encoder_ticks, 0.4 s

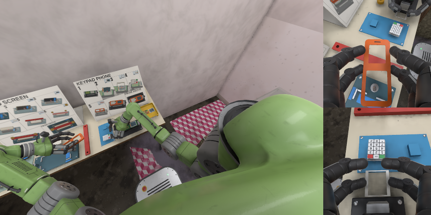R joints -20 -6 52 50 72 -95 48, 495 136 31, 1 72 -69, 100 -1 0, 18, tips 18 -20 128, 18 14 127, -18 25 131, -18 -25 131. L joints 39 2 56 48 110 -153 62, 509 330 110, 24 -65 -72, -94 -34 0, 37, tips 18 27 147, 18 -27 147, -18 -29 147, -18 29 147. Torso joints 702. Base. Camera 99 -31 719, 52 -26 -81, -45 -89 0
1817,1985,2636,2616,2865,968,2589,18,18,-20,128,18,14,127,-18,25,131,-18,-25,131,2490,2073,2686,2593,3302,313,2749,37,18,27,147,18,-27,147,-18,-29,147,-18,29,147,702,0,0,2048

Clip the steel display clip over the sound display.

1834,1959,2694,2635,2893,903,2640,29,18,-22,131,18,23,131,-18,20,130,-18,-20,131,2489,2072,2686,2593,3302,313,2749,38,18,27,147,18,-27,147,-18,9,131,-18,-9,131,702,0,0,2048
